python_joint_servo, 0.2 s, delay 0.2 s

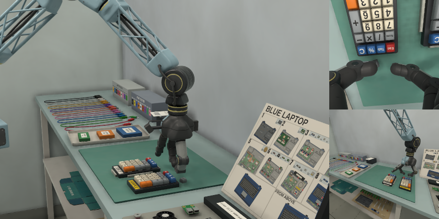R joints 32 42 -16 95 15 46 -124, 578 -480 45, -1 2 -100, 35 94 1, 22, tips 0 -24 158, 30 123 159, 0 21 160, -30 124 157. Torso joints 437. Camera -206 -1581 561, 54 81 -24, 83 -56 -1
arm.servo_j([0.553, 0.738, -0.278, 1.657, 0.264, 0.804, -2.165])
arm.gripper.move(0.022)
arm.move_thumb(0.000, -0.024, 0.158)
arm.move_index(0.030, 0.123, 0.159)
arm.move_middle(0.000, 0.021, 0.160)
arm.move_ring(-0.030, 0.124, 0.157)
torso.move(0.437)

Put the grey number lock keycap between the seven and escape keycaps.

arm.servo_j([0.552, 0.793, -0.309, 1.596, 0.300, 0.809, -2.170])
arm.move_index(0.030, 0.126, 0.156)
